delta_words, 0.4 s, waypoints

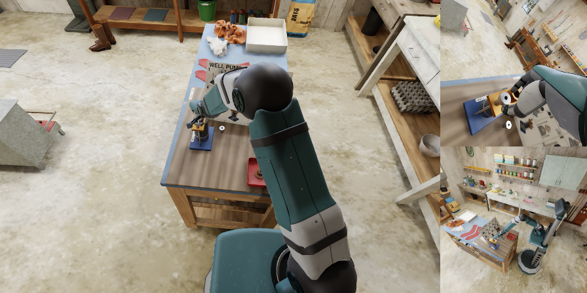R -94 708 619, 0 99 11, -46 -10 88, 22, tips 15 21 124, 15 72 126, 6 43 74. Base. Head 6 56. Camera 925, 0 83 56, 100 0 0

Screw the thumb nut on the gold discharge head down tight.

R left 3 down 4 near 9 tipnear 2 ccw 7 tipright 7 close 12t500504500i501491499m501500500 B500500500 E500500
